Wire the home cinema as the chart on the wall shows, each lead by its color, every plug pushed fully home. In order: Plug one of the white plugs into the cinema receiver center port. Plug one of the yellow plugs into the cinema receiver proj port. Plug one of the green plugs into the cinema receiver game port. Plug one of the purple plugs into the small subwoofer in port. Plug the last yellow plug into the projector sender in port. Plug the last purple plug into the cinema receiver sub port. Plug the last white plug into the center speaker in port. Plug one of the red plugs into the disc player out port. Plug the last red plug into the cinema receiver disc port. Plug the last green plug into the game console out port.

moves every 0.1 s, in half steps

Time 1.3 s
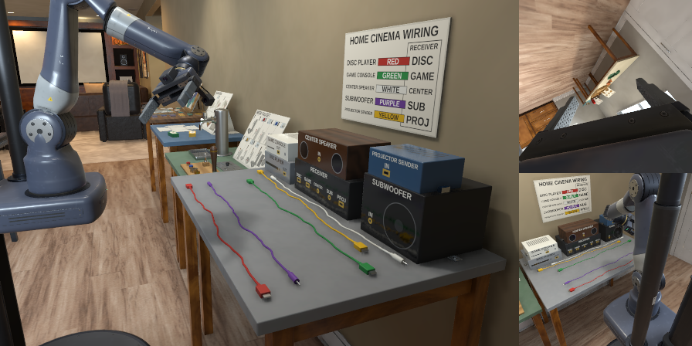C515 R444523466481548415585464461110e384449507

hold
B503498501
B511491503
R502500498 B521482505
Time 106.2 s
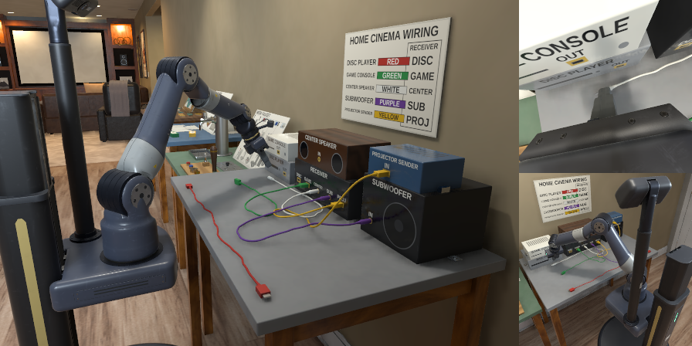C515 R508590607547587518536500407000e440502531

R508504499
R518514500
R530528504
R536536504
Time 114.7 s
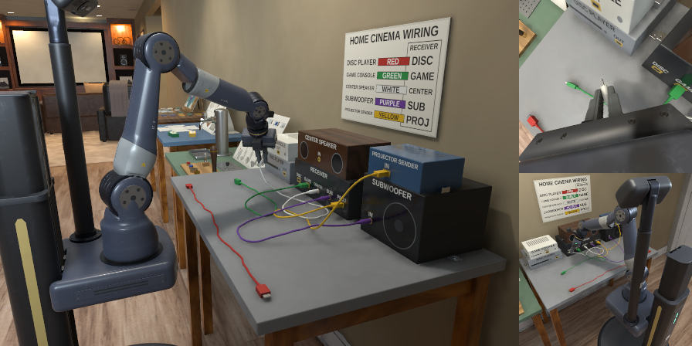C515 R502577573513587548597500474011e433489501

R519480442500538500500
R521480442500538500500
R523480444500538500500
R525480445500538500500
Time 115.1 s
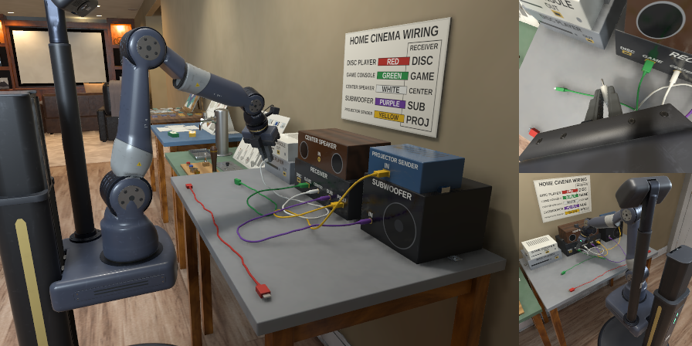C515 R507573561526587542585501448011e426487495

R527480445498536500500
R528482447498538500500
R534482450500538500500
R538480452500538500500
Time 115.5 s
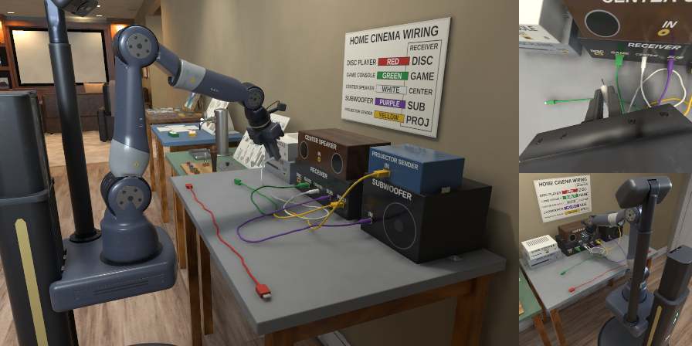C515 R513569550536587534567501426011e423486492

R543482457498538500500
R547484461498536498500
R548490467500532500500
R547496475500526500500
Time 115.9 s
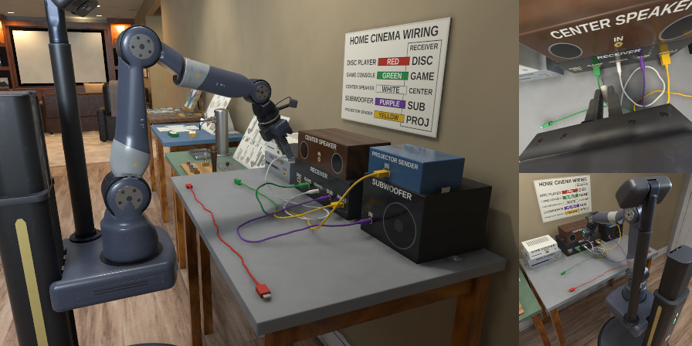C515 R523566542543587523546500411011e426486493

R544506485500518500500
R537510492500512498500
R525510495
R516508498
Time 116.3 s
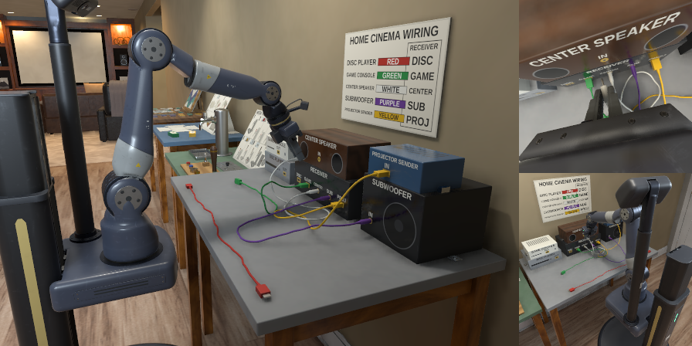C515 R531567540546587518536500407011e432488495

hold
hold
hold
hold
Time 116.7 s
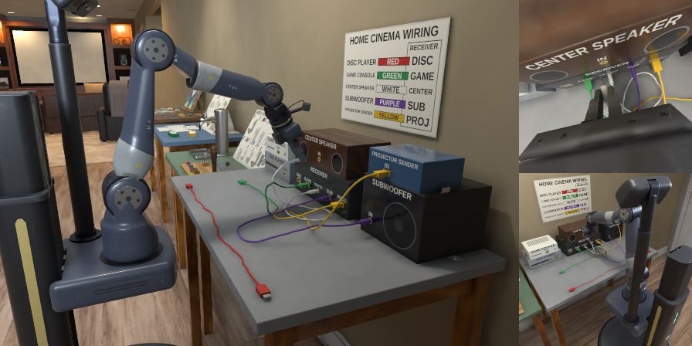C515 R532568540546587518537500407011e433488496

hold
hold
hold
R500500500
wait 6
R504498496
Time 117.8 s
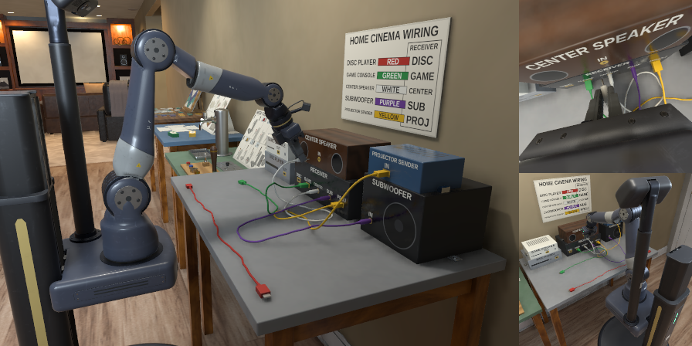C515 R532568540546587518537500407011e433488496

R513498493
R523500493
R529500495
R526498501
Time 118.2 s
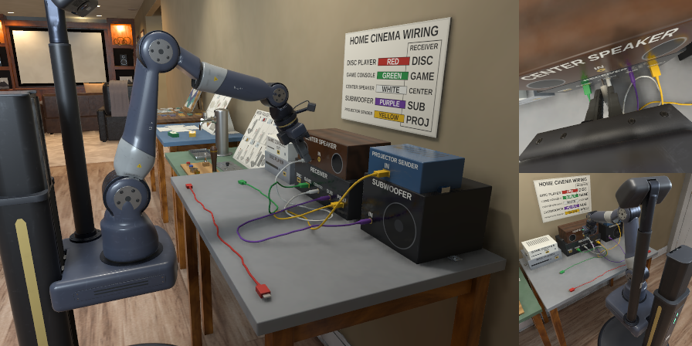C515 R537568539546587518537500407011e436489496

R524498505
R519500506
R519498506500500498500
R519496506
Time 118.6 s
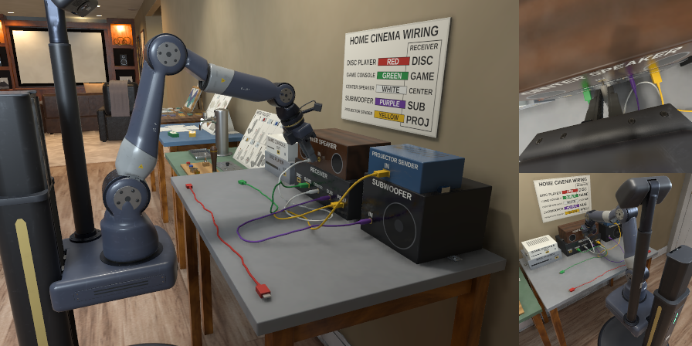C515 R541568540546587518537500407011e440491498

R521496507
R519496506
R519496506503500494500
R514496504
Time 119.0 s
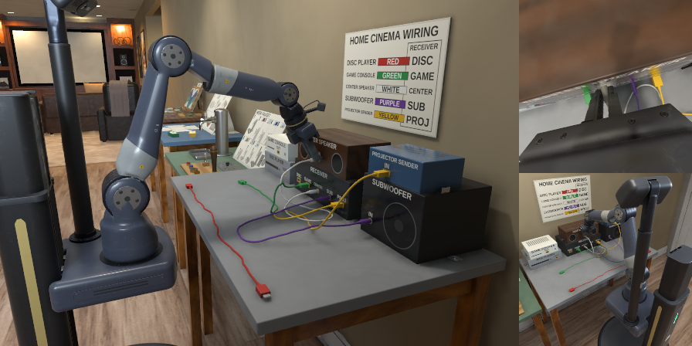C515 R543568541545587518537500407011e442491499

hold
hold
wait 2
R504496500
R496496498500500496500
